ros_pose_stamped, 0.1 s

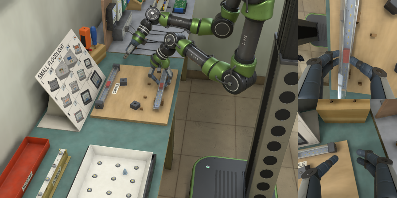R 627 -209 92, 52 -6 -85, -12 -99 0, 44, tips 0 -31 145, 12 30 146, -12 30 146. L 423 -4 71, -6 -1 -100, 100 1 -6, 20, tips 0 13 140, 12 -24 147, -12 -24 148. Base. Camera 226 1437 1062, 14 -79 -60, -99 -17 0
right_pose: {position: {x: 0.6274, y: -0.2094, z: 0.0924}, orientation: {x: 0.960, y: -0.057, z: 0.273, w: 0.016}}
right_gripper: {position: 0.0442}
right_thumb: {thumb_x: 0.0000, thumb_y: -0.0311, thumb_z: 0.1450}
right_index: {index_x: 0.0115, index_y: 0.0303, index_z: 0.1463}
right_middle: {middle_x: -0.0115, middle_y: 0.0301, middle_z: 0.1463}
left_pose: {position: {x: 0.4229, y: -0.0040, z: 0.0711}, orientation: {x: -0.705, y: -0.709, z: 0.022, w: 0.017}}
left_gripper: {position: 0.0197}
left_thumb: {thumb_x: 0.0000, thumb_y: 0.0126, thumb_z: 0.1403}
left_index: {index_x: 0.0115, index_y: -0.0243, index_z: 0.1473}
left_middle: {middle_x: -0.0115, middle_y: -0.0240, middle_z: 0.1477}
base: {forward: 0.0000, left: 0.0000, turn_left: 0.000}

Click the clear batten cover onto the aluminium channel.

right_pose: {position: {x: 0.6281, y: -0.2095, z: 0.0921}, orientation: {x: 0.960, y: -0.057, z: 0.273, w: 0.016}}
right_gripper: {position: 0.0444}
right_thumb: {thumb_x: 0.0000, thumb_y: -0.0314, thumb_z: 0.1450}
right_index: {index_x: 0.0115, index_y: 0.0304, index_z: 0.1462}
right_middle: {middle_x: -0.0115, middle_y: 0.0302, middle_z: 0.1462}
left_pose: {position: {x: 0.4220, y: -0.0030, z: 0.0633}, orientation: {x: -0.705, y: -0.709, z: 0.024, w: 0.021}}
left_gripper: {position: 0.0052}
left_thumb: {thumb_x: 0.0000, thumb_y: -0.0096, thumb_z: 0.1299}
left_index: {index_x: 0.0115, index_y: 0.0053, index_z: 0.1352}
left_middle: {middle_x: -0.0115, middle_y: 0.0052, middle_z: 0.1363}
base: {forward: 0.0000, left: -0.0001, turn_left: 0.000}
